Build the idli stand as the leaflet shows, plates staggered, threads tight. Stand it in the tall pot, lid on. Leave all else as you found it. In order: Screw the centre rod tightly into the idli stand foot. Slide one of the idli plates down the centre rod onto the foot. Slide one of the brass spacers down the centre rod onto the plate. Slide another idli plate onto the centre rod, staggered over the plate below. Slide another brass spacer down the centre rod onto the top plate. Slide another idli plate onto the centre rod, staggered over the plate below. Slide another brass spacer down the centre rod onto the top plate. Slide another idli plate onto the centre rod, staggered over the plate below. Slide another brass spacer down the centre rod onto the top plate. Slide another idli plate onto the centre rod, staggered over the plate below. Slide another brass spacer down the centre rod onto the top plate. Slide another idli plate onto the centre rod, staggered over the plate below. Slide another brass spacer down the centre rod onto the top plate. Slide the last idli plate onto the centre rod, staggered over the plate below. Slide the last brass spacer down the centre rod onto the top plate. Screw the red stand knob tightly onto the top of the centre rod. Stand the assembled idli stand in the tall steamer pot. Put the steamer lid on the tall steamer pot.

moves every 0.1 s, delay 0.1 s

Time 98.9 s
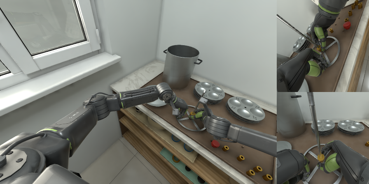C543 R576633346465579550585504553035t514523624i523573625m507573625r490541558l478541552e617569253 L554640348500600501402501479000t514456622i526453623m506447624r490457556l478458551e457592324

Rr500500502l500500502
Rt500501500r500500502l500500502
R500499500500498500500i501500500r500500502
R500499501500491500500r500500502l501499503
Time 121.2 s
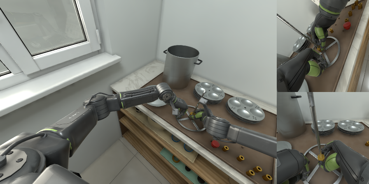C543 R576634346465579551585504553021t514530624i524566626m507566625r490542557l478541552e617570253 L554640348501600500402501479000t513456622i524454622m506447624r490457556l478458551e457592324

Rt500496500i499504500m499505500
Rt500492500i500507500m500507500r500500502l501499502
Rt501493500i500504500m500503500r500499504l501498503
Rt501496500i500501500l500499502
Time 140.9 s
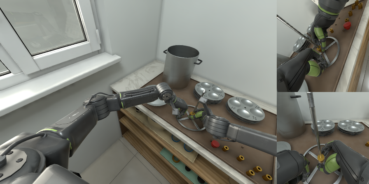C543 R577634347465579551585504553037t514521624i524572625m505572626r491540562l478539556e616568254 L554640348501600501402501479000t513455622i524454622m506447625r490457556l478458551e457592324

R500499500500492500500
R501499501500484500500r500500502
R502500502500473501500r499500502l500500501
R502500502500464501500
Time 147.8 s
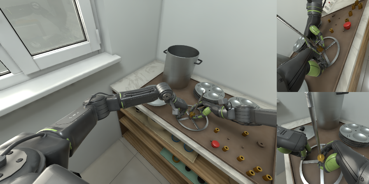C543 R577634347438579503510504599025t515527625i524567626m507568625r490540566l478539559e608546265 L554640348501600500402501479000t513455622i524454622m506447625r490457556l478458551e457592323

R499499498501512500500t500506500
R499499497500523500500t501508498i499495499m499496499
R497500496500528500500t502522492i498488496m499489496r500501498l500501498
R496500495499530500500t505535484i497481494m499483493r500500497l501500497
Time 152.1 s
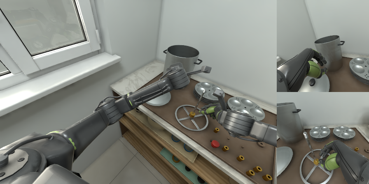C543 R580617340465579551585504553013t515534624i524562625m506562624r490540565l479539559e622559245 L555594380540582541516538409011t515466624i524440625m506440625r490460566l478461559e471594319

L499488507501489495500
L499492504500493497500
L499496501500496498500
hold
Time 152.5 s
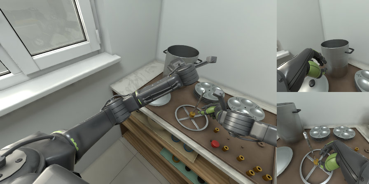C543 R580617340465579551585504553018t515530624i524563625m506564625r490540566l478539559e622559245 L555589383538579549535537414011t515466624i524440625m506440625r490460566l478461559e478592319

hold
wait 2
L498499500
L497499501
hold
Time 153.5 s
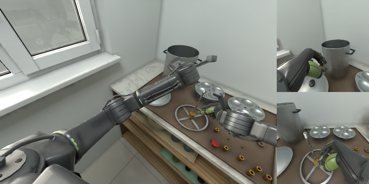C543 R580617340465579551585504553018t515530624i524563625m506564625r490540566l478539559e622559246 L555588384538578550536537414011t515466624i524440625m506440625r490460566l478461559e479591318

B513505471
B520507457
B526508446
B530509437
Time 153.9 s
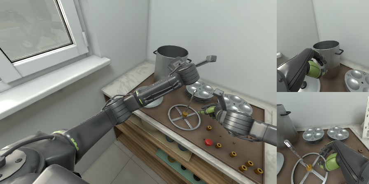C543 R581617341465579551585504553018t515530624i524563625m506564625r490540566l478539559e622559248 L555588385538578550536537414011t515466624i524440625m506440625r490460566l478461559e477591318

B532510431
B532511430
B531510432
B529509437
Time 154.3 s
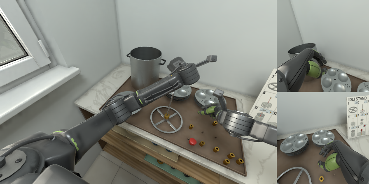C543 R580617340465579551585504553018t515530624i524563625m506564625r490540566l478539559e622559247 L555588384538578549536537414011t515466624i524440625m506440625r490460566l478461559e476591316

B525508445
R500499499 B520507456
B514505469
B507502485
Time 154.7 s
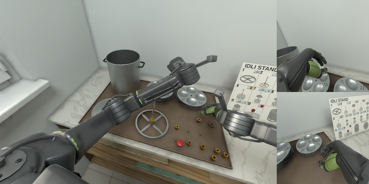C543 R580617340465579551585504553018t515530624i524563625m506564625r490540566l478539559e622559245 L555589383537578549536537414011t515466624i524440625m506440625r490460566l478461559e477591316

hold
hold
hold
hold
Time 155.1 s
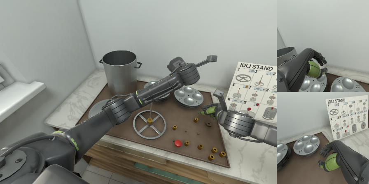C543 R580617340465578551585504553018t515530624i524563625m506564625r490540566l478539559e622559245 L555588384538578550536537414011t515466624i524440625m506440625r490460566l478461559e478592319

hold
hold
hold
hold
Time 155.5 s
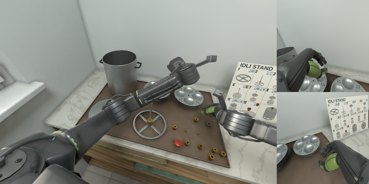C543 R580617340465579551585504553018t515530624i524563625m506564625r490540566l478539559e622559245 L555589384538578549536537414011t515466624i524440625m506440625r490460566l478461559e479591318

R494498501500504504500 L494504506498501499500
R487499505499509509500 L490511517495503499500
R478499511498516515500 L483520530490506499500
R471499515497522521500 L478527540487508498500
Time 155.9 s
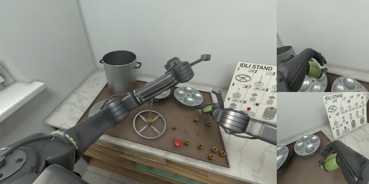C543 R577617342462575554589513544018t515530624i524563625m506564625r490540566l478539559e621560248 L552592389540581544534531411011t515466625i524440625m506440625r490460566l478461559e476592319

R465499517497525525500 L474531546486509498500
R462499517497528527500 L474531547486509498500
R461499517497529528500 L477528541487508497500
R461498517498529528500 L481525533489506498500
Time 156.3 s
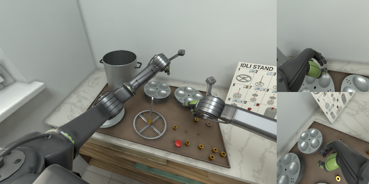C543 R562616350459562566586550507018t515530624i524563625m506564625r490540566l478539559e612566260 L542607407547586520523510403011t515466625i524440625m506440625r490460566l478461559e471589322

R461498518498529528500e468515526 L487524520493504499500
R461498518497528528500e467513524 L493524507497503499500
R463498516497526527500 L496520500
R466498514498525525500 L498513497500500500500
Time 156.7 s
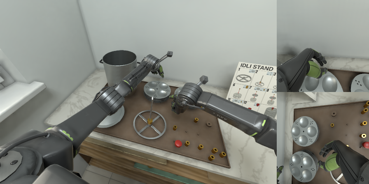C543 R545616359467549581553581473018t515530624i524563625m506564625r490540566l478539559e598573272 L537618414550586508517500401011t515466625i524440625m506440625r490460566l478461559e472584324

R471500512498522521500 L499506496
R476502511499518517500
R484508510500512512500
R490513509500507508500
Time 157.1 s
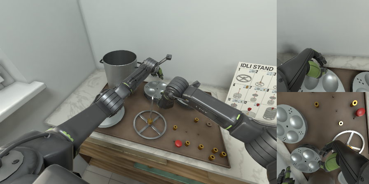C543 R533616365479543588516590460018t515530624i524563625m506564625r490540566l478539559e586578278 L537621414550586509517500401011t515466625i524440625m506440625r490460566l478461559e472586323

R495514506500503504500
R498511503500501501500
R500506500
hold
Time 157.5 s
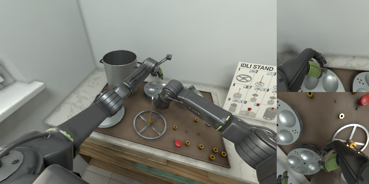C543 R531622368481543589509590458018t515530624i524563625m506564625r490540566l478539559e581582278 L537621414549587509517500401011t515466625i524440625m506440625r490460566l478461559e472586323

L500498498
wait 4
R501498499 L501498497
R502498498
L501498497
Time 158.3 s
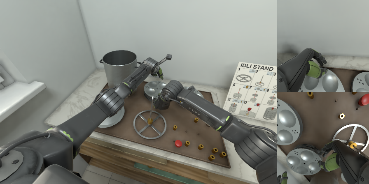C543 R531623368481543589509591458018t515530624i524563625m506564625r490540566l478539559e581582278 L537621414549587509517500401011t515466625i524440625m506440625r490460566l478461559e472586323

hold
R500499499
L500499498
L502503497
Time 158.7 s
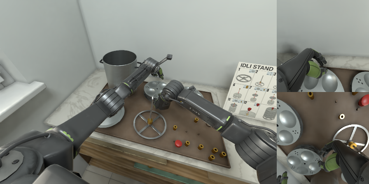C543 R532622368481543589509591458018t515530624i524563625m506564625r490540566l478539559e582582278 L538621414549587509517500401011t515466625i524440625m506440625r490460566l478461559e472586323

L504508496
L504510497
L502508498
L501506498
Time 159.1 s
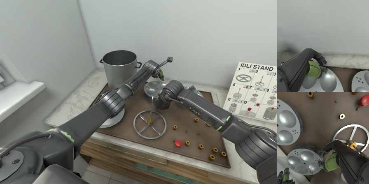C543 R532622368481543589509591458018t515530624i524563625m506564625r490540566l478539559e582582278 L539625413549587509517500401011t515466625i524440625m506440625r490460566l478461559e473587323

L500506498
L500503498
hold
hold
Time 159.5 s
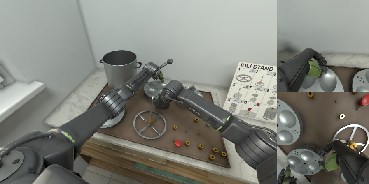C543 R532622368481543589509591458018t515530624i524563625m506564625r490540566l478539559e582582278 L539627413549587509517500401011t515466625i524440625m506440625r490460566l478461559e474587322

L499500498
L499502498
L499503498
L500502498
hold
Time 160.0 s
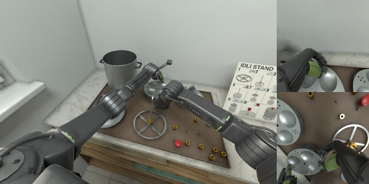C543 R532622368481543589509591458018t515530624i524563625m506564625r490540566l478539559e582582278 L539628413549587508517500401011t515466625i524440625m506440625r490460566l478461559e474587322

hold
hold
L500500498
L500502498
L500503498
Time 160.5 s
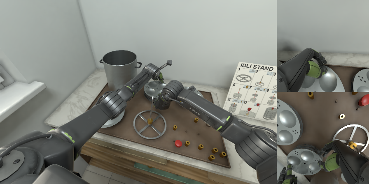C543 R532622368481543589509591458018t515530624i524563625m506564625r490540566l478539559e582582278 L539629413549587509517500401011t515466625i524440625m506440625r490460566l478461559e474587322

L500503497
L500502497
hold
L499499498
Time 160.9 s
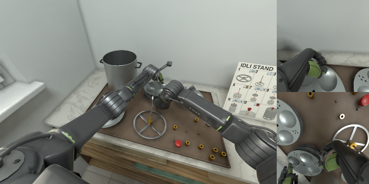C543 R532622368481543589509591458018t515530624i524563625m506564625r490540566l478539559e582582278 L539631413549587509517500401011t515466624i524440625m506439625r490460566l478461559e474588322

Lt500501500
hold
hold
R500501504 Lm500501500
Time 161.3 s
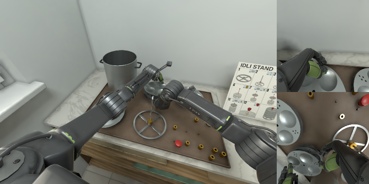C543 R532622368481543589509591458018t515530624i524563625m506564625r490540566l478539559e582582278 L539631413549587509517500401012t515466624i524440625m506439625r490460566l478461559e474588322

R500503510500501500500
R498503512
R498502512501501500500t500505500i500496500m500495500
R498501511
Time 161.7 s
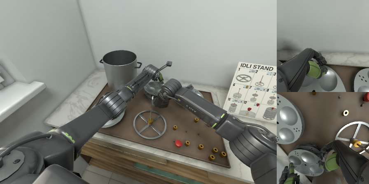C543 R531624373482543589509590458018t515530624i524563625m506564625r490540566l478539559e578582280 L539631413549587509517500401012t515467624i524440625m506440625r490460566l478461559e474588322

R499500509t500505500i500496500m500495500e490494506
R499499504t500504500i500496500m500495500e494494504
Rt500504500i500496500m500495500
Rt500504500i500495500m500495500
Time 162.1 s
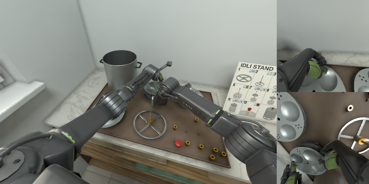C543 R531625377482542589508591459006t515537624i524558625m506557625r490540566l478539559e575580282 L539631413549587509517500401012t515467624i524440625m506440625r490460566l478461559e474588322

Rt500504500i499495500m500495500 L500498498
Rt500504500i499495500 L500492498
Rt501507498i499497499m500497498 L500486497
Rt503522490i498491495m499491494r500500498l501500498 L500483498
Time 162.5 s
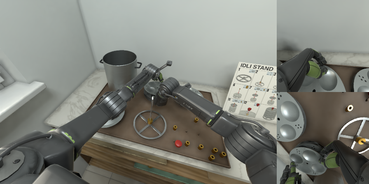C543 R531625376482542589508591459000t515539625i524554626m506553626r490540566l478539559e574580282 L539629413549587508517500401012t515467624i524440625m506440625r490460566l478461559e474588322

Rt505534481i496484492m499484490r500500497 L500485498
Rt505535480i496482491m498482489r500500497l501500497 L500490498m500499500
Rr500500497 L500496497
Ri498481490r500500497l500500498
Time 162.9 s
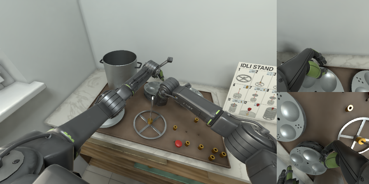C543 R531625376482542589508591459000t515543623i519554625m506553625r490540563l479539556e574580282 L539624413549587509517500401012t515467624i524440625m506440625r490460566l478461559e473587322

Ri501481491r500500497l500500498
Rt504533481r500500497l500501498 L500497498
Rt502533481i496482492m497482489r500500497l500501498 L501489500
R501498498 L502480501
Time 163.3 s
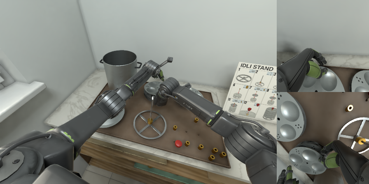C543 R531625376482542589509591459000t517542623i525553625m507553625r491540559l479540554e575580282 L539624413549587508517500401012t515467624i524440625m506439625r490460566l478461559e473587322

R501494497504500501500i494483492r500501498l500501498 L504477492500501500500e498493504
R501488496509500502500 L505477481500503500500
R501481495515500503500 L507479465500506501500
R501474494519500504500i499480490r499501499l500501499 L508480451500508500500
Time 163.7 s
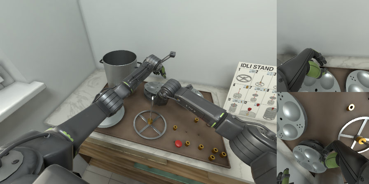C543 R531621376482533593507594468000t516543623i520554625m506552625r491541557l478541552e578581280 L541614408550587507514500401012t515467624i524440625m506439625r490460566l478461559e471586323

R501469496520500504500 L501480442500509500500
R500466501519500504500 L491479439500511500500e470519495
R502468500515497504500t501533481m498485491r500502499 L478478443499511500500
R505472494511494503500 L467479448499511500500
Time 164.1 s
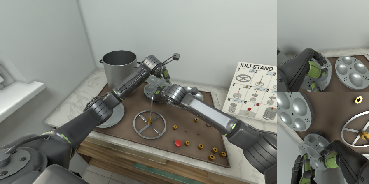C543 R531607376480505598501600495000t517542624i522554625m506551624r490541556l478542551e586583276 L540605384550586501500501400012t515467624i524440625m506439625r490460566l478461559e459596321

R514477482506488501500 L459480452499511501500
R525479472503483500500 L453484455499511502500
R537477466502480500500t506534480i498481491m498483490 L446488460499510502500t489512503m500502499
R532479459500475501500 L445486466499510501500t494507501m500503499
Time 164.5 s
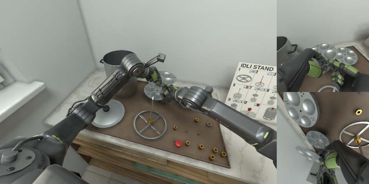C543 R537598366461497592499600503000t515541624i522553625m507552625r490543556l478542551e600581267 L522596364550587493485501401010t517464624i524440625m506438626r490460566l478461559e441600318

R531481456500475501500 L444485473499510501500t499501500m500501500
R531480456500475501500 L444487478499510500500
R530480457500475500500 L448488483499509500500t501499500
R528480459501475500500 L455490486499507500500
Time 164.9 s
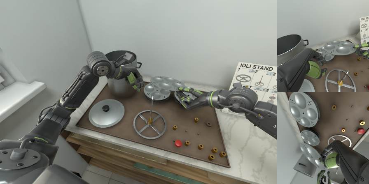C543 R550589347430497572498600502000t516542624i519554625m505550624r490543556l478542551e619572249 L497590353548587486472500404012t514467624i524440625m506440625r490460566l478461559e418599311

R526481461501477501500t503535480m499485491 L464492489499506500500
R523482464500478502500 L471493491500505501500
R521485469500481501500 L480494493500503501500
R518487473501483501500 L487496495500502500500
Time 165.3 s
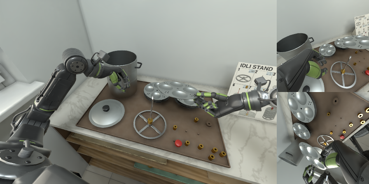C543 R560582330411497545497600501000t516542624i520554625m506551625r490543556l478542551e625570237 L482587349547587482464500407012t515467624i524440625m506440625r490460566l478461559e404595303

R513489477501485501500 L493498497
R508490482500488501500t501535480m498485491
R499493489500492501500
R491496495500495500500
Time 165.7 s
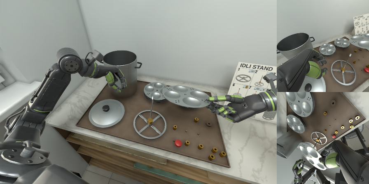C543 R565578321404497528497600501000t516542624i520554625m506551625r490543556l478542551e626570233 L480586348546587482463500407012t515467624i524440625m506440625r490460566l478461559e401595301

R487498499
R488498501
R493499500
R498499499501500501500
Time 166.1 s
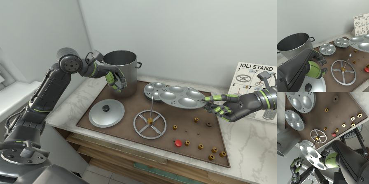C543 R560578321403497524497600500000t516542624i520554625m506551625r490543556l478542551e626570235 L480586348546587482463500407012t515467624i524440625m506440625r490460566l478461559e401595301

hold
Rt500535480
hold
hold
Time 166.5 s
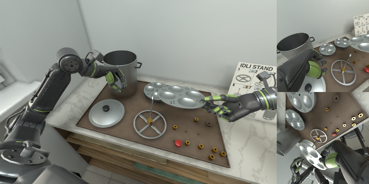C543 R560578321403496524497600501000t516542624i520554625m506551625r490543556l478542551e626570236 L480586348546587482463500407012t515467624i524440625m506440625r490460566l478461559e401595301

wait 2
L500499499
hold
Rt499535480m498486491
L500499499
hold
R499499499
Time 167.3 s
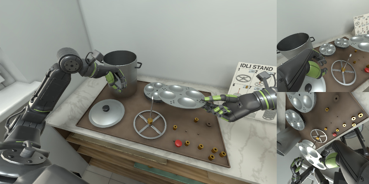C543 R560578321403496524497600501000t516542624i520554625m507551625r490543556l478542551e626570236 L480586348546587482463500407012t515467624i524440625m506440625r490460566l478461559e401595301

R493499500
R486499502
R475499505
R467499507e493497519
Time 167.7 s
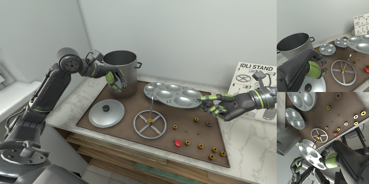C543 R556578322403496524497600501000t516542624i520554625m507551625r490543556l478542551e625570237 L480586348546587482463500407012t515467624i524440625m506440625r490460566l478461559e401595301

R464499507t498535480
R466499507
R471502506
R478504504
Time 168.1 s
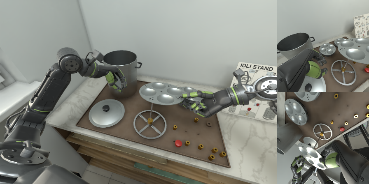C543 R540578326403496524496600501000t515542624i520553625m507551625r490543556l478542551e622570245 L480586348546587482463500407012t515467624i524440625m506440625r490460566l478461559e401595301

R484504502
R490502501
R495501499
hold
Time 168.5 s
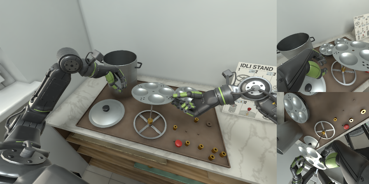C543 R534580327403496524496600501000t515542624i520553625m507551625r490543556l478542551e619571250 L480586348546587482463500407012t515467624i524440625m506440625r490460566l478461559e401595301

hold
hold
hold
R501502499501500500500t497535479i500482491
R502505499502500500500
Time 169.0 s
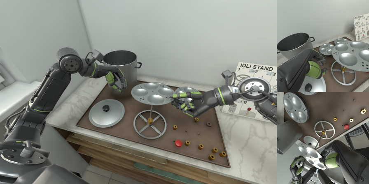C543 R534580327403496524496600501000t515542624i520554625m507551625r490543556l478542551e619571250 L480586348546587482463500407012t515467624i524440625m506440625r490460566l478461559e401595301

R502508499503499500500
R502510499504499500500
R502509499504500500500
R501507499503500500500
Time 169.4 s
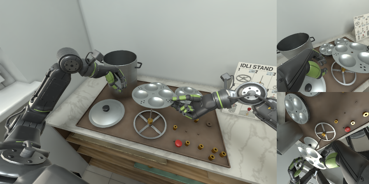C543 R534585327403496523497600506000t514542624i520553625m507551625r490543556l478542551e619573249 L480586348546587482463500407012t515467624i524440625m506440625r490460566l478461559e401595301

R500505499
R500504499
R501503499
R501501499
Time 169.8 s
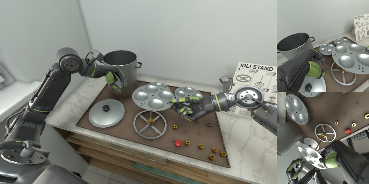C543 R535587328403496523497600508000t514542624i520553625m507551625r490543556l478542551e619575248 L480586348546587482463500407012t515467624i524440625m506440625r490460566l478461559e401595301

R500500499
R498500498
R499500497
hold
